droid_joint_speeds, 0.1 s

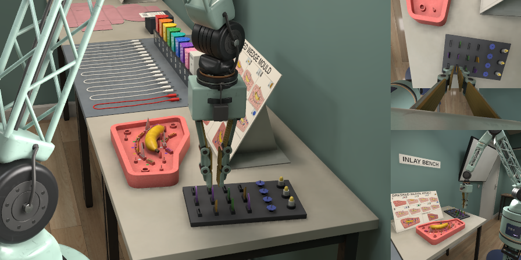R joints 59 26 133 3 21 -54, 312 -462 912, 2 0 -100, -14 -99 -1, 14. Torso joints 76. Base. Camera -959 -50 1653, 87 -25 -42, -28 -96 0

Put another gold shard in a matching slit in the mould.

[0.02, 0.09, 0.04, 0.02, -0.13, -0.04, 0.92, 0.000, 0.000, 0.000, 0.00]
